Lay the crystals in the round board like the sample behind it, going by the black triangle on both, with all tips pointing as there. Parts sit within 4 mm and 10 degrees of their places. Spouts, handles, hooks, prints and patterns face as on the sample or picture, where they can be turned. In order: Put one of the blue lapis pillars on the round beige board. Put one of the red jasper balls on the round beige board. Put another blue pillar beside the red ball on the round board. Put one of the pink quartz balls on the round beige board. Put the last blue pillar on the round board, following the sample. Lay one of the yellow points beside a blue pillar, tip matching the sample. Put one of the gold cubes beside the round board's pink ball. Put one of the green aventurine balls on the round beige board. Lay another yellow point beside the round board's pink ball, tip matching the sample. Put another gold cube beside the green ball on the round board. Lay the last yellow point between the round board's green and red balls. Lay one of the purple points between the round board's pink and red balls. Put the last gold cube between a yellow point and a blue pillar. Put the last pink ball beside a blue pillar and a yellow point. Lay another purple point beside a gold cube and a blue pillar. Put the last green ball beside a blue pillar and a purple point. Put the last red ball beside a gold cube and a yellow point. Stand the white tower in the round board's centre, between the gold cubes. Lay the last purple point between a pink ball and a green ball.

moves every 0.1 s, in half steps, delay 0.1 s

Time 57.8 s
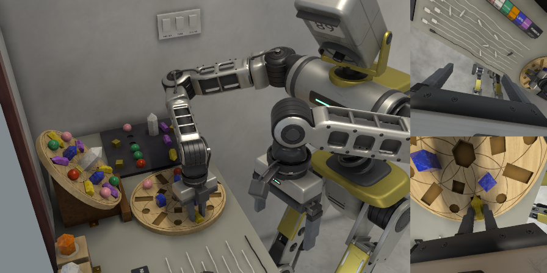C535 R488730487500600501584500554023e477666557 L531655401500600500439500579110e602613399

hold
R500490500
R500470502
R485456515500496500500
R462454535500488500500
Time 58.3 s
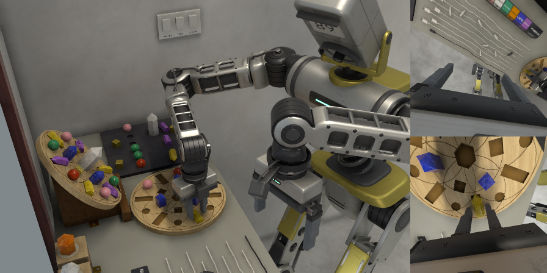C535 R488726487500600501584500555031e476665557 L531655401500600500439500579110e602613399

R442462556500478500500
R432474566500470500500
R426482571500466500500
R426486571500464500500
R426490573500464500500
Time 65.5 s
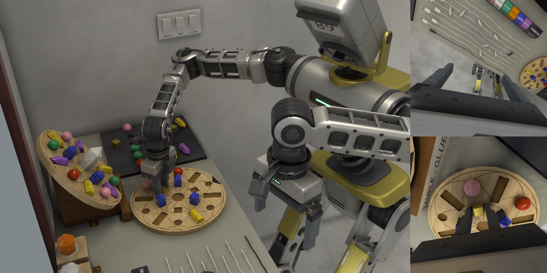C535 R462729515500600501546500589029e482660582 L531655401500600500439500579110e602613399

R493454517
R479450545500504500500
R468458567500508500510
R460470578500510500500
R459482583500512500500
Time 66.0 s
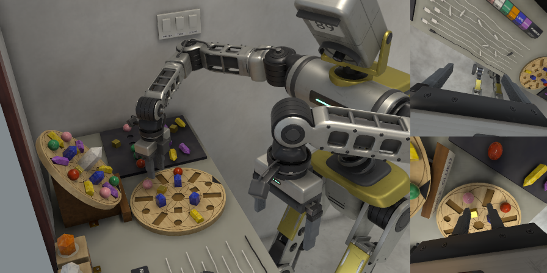C535 R457718525499600500549500587039e486656589 L531655401500600500439500579110e602613399

R458488585500512500500
R458494587500512498500
R456496587500512500500
R456500585500510500500
R458504585500510500500
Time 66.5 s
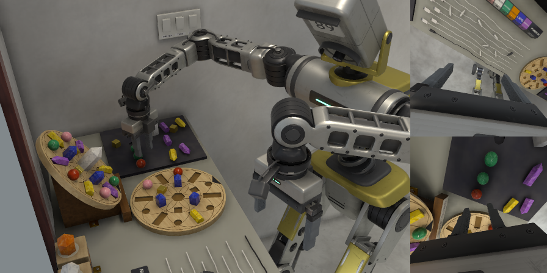C535 R446716548500600500558500581039e494653600 L531655401500600500439500579110e602613399

R459510583502512500500
R462514578502512500500
R469518563500510500500
R479522541500508502500
R490518520
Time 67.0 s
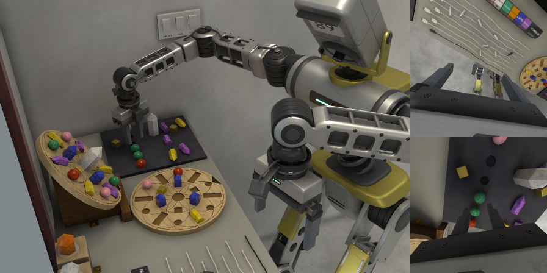C535 R436720568500600500566500575039e497652604 L531655401500600500439500579110e602613399

R496508507502502500500
hold
hold
R500516500
R500534500
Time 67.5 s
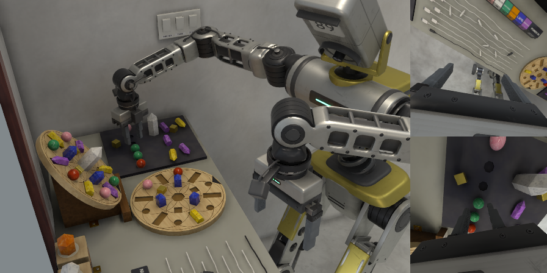C535 R436722569500600501567499574039e497652604 L531655401500600500439500579110e602613399

R500540500
R500536500
R502526500
R500516500
R500508500
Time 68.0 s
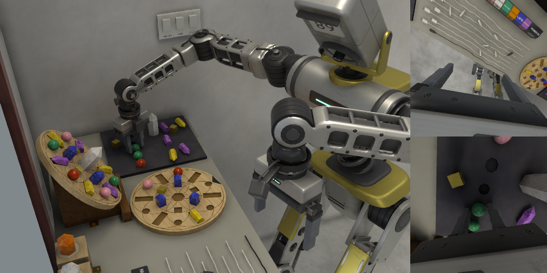C535 R436730569500600501567499574039e496654603 L531655401500600500439500579110e602613399

hold
hold
R500500500500500500461
hold
hold
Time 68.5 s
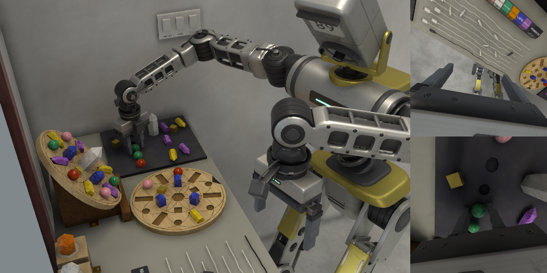C535 R436731569500600501567499574028e496654602 L531655401500600500439500579110e602613399

hold
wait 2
R502482502
R511464504
R540460504
R568468497
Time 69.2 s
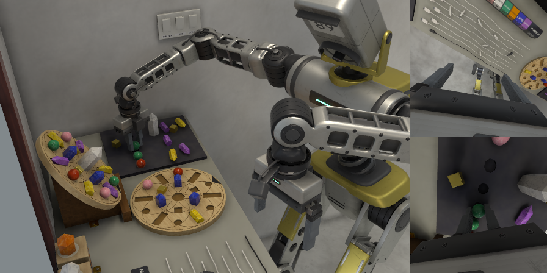C535 R438726570500600501567500574027e499651606 L531655401500600500439500579110e602613399

R588476479
R594482458e537486530
R595488444e526494522
R592494437e512500513
R589496432
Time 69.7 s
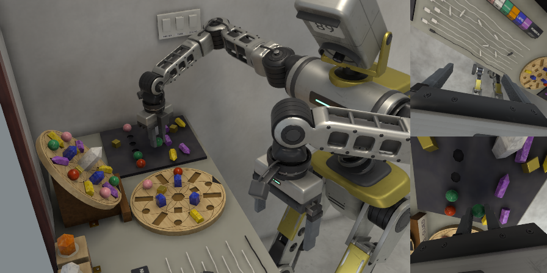C535 R459721562499600501567500574027e507648612 L531655401500600500439500579110e602613399

R586498428
R585502425
R581504425
R579508422
R576510419
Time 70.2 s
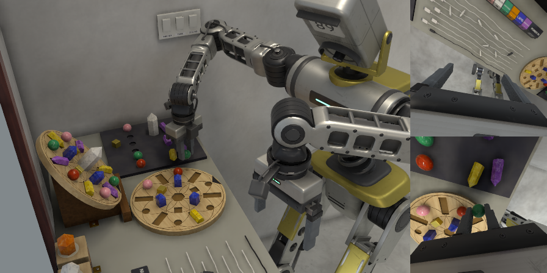C535 R481721543500600501567500574027e503650609 L531655401500600500439500579110e602613399

R563514423
R548518432
R529520449
R513518466
R503510484
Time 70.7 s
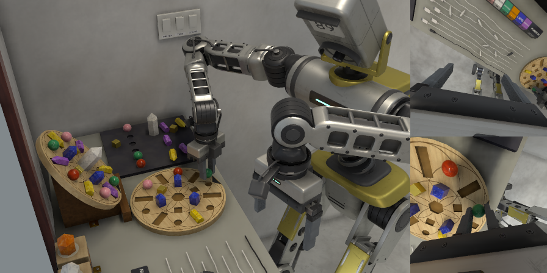C535 R496725524500600501567499574027e489658593 L531655401500600500439500579110e602613399

hold
R498500500
hold
hold
R500504500
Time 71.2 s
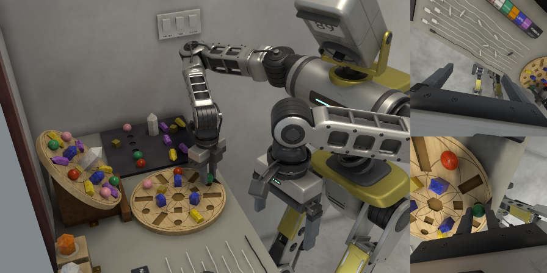C535 R496726522500600501567500574027e488659593 L531655401500600500439500579110e602613399

R498508500
R498512500
R500512500
R502510500
R500506500500500500510
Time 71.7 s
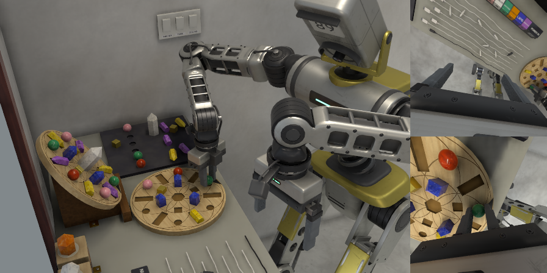C535 R496728522500600501567500574027e488659592 L531655401500600500439500579110e602613399

hold
hold
hold
R500496500
R500480502
R499462506
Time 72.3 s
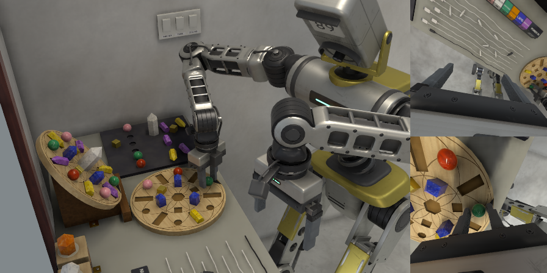C535 R496729522500600501567499574037e488660592 L531655401500600500439500579110e602613399

R492448529500502500500
R482446558500506500496
R475456583500508500500
R473468594500508500500
R471476602500510500500e597462577
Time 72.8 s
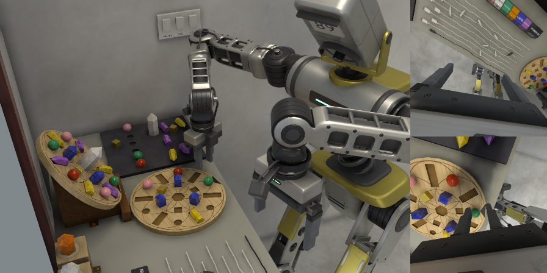C535 R493717533500600500570500572033e498652604 L531655401500600500439500579110e602613399

R469482604500510500500e601470565
R469490604500510500500e598476552
R468494606502510500500e590478541
R468496606502510500500
R468498606500510500500
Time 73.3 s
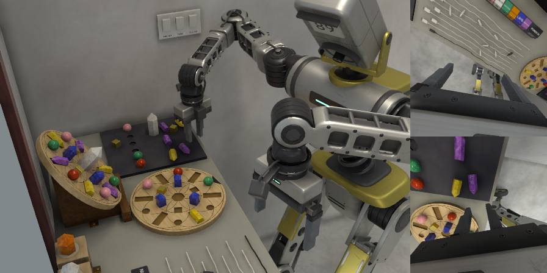C535 R484712563500600500576500565033e527643622 L531655401500600500439500580110e602613399

R468504606500510500500
R468506606502510500500e543494509
R468510606502508500500e531500506
R469516602500508500500e522502504
R473522592500510500500e510502502
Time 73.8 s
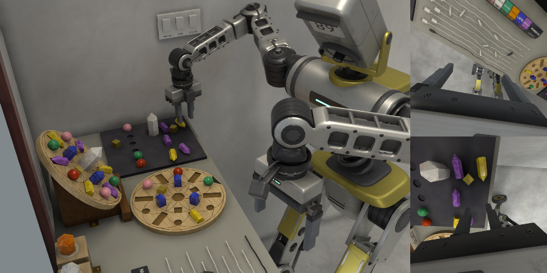C535 R477714589500600500581500558033e537641624 L531655401500600500439500579110e602613399

R478528577502510500500
R484528550502508500500
R491528527502506500500
R496516511
R499506504
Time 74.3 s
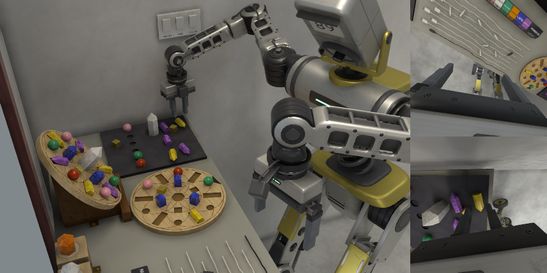C535 R472721606500600500586500552033e537642624 L531655401500600500439500579110e602613399

hold
hold
R500514498
R500528500
R498534500
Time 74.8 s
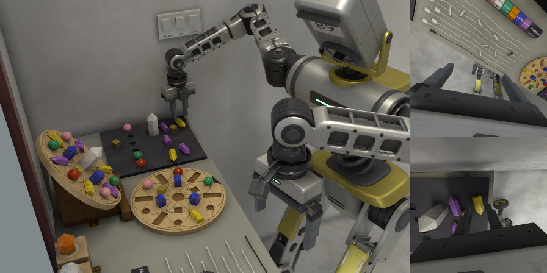C535 R472723607500600501586500552033e537642624 L531655401500600500439500579110e602613399

R500532500
R500524500
R500514500
R500506500
hold
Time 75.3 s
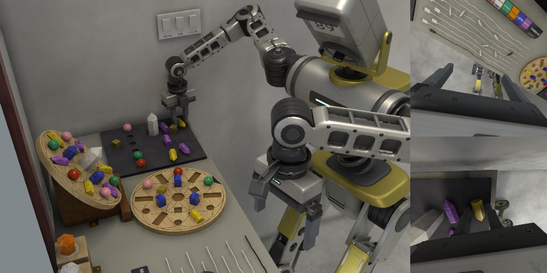C535 R471730607500600501586500551033e534642623 L531655401500600500439500579110e602613399

hold
R500500500500500500467
hold
hold
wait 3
R500480500e510500502
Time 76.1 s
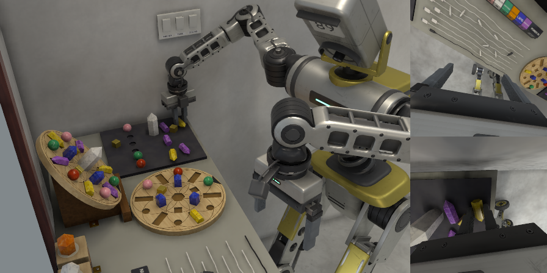C535 R471730607500600501586500551022e534642623 L531655401500600500439500579110e602613399

R497458493e516500503
R493446472500494500500
R489444445500486500500
R483452423500478500500
R479464410500472500500
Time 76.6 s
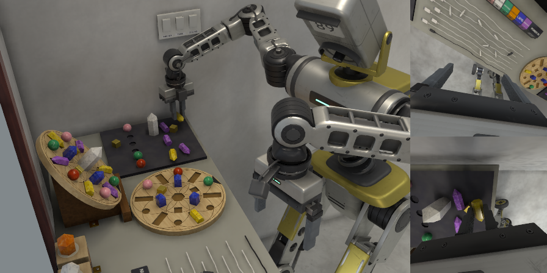C535 R470720601500600501583500555022e535642623 L531655401500600500439500579110e602613399

R479476404498470500500
R478482400498472500500
R478488400500472500500
R478492400500472500500
R479494400500470500500
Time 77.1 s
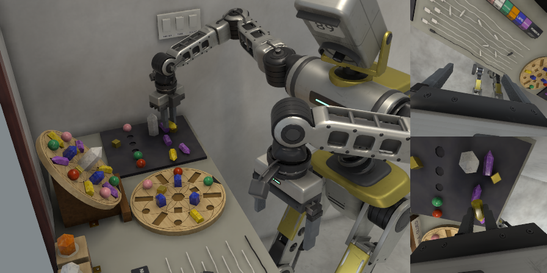C535 R464713576499600501566500575022e520644619 L531655401500600500439500579110e602613399

R478496400500470500500
R478500400500472500500
R477502401498472500500
R477504401498472500500
R479508400500472500500e432518433
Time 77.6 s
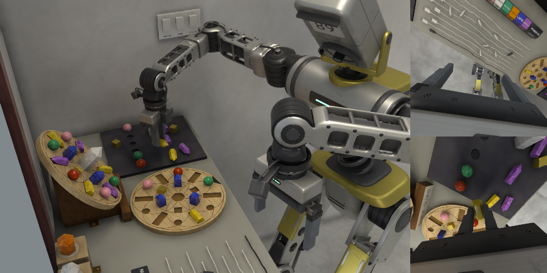C535 R458712546500600500541500591022e497652604 L531655401500600500439500579110e602613399

R479512400500470500500
R477514401500470502500
R479522404498472500500
R478528406498472500500
R482538417500472502500
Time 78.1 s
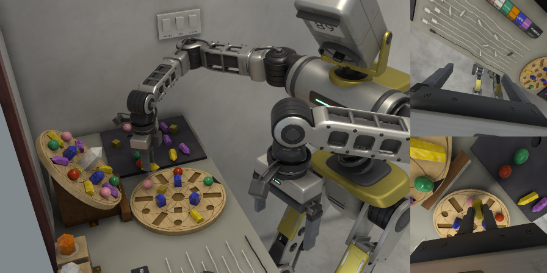C535 R452716520500600500516500599022e482656582 L531655401500600500439500579110e602613399

R485542432500472502500
R490540457500478502500
R496532479500484500500
R499520494
R500506498498496500500
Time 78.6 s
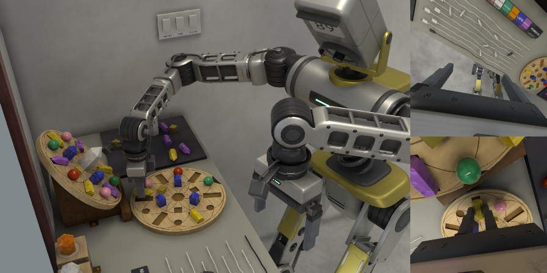C535 R449726507500600500496500600022e479660572 L531655401500600500439500579110e602613399

R500500500
R500498500500500500500
hold
R498500500
R498506502
